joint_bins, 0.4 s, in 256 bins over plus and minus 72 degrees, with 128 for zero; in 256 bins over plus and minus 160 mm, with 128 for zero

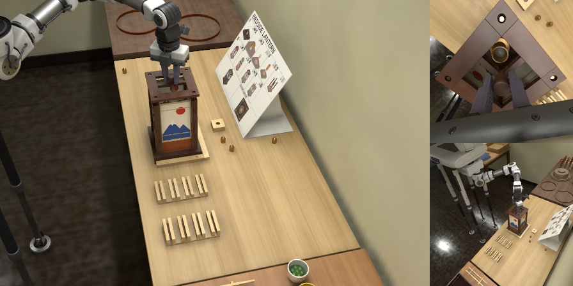R joints -48 104 85 102 76 91 66, 737 -46 289, 2 -2 -100, 85 -52 2, 25. Torso joints 662. Base. Camera 545 -1330 1275, 18 69 -70, 97 -24 2

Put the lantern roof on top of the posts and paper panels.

128 127 130 129 130 127 128 39 128 128 128 128
